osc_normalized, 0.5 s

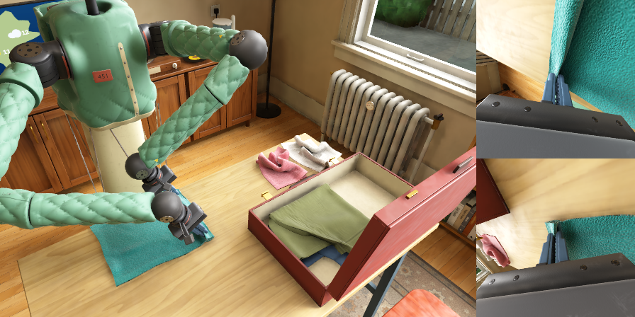R 743 20 32, 0 50 -86, 0 -86 -50, 4. L 530 21 32, 0 50 -87, -1 -87 -50, 4. Base. Camera 1415 -301 939, -64 44 -63, 56 83 1

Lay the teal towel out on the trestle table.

[-0.002, -0.112, -0.009, -0.003, 0.009, -0.001, 1.00, -0.001, -0.113, -0.012, 0.000, 0.000, 0.000, 0.99, 0.000, 0.000, 0.000]
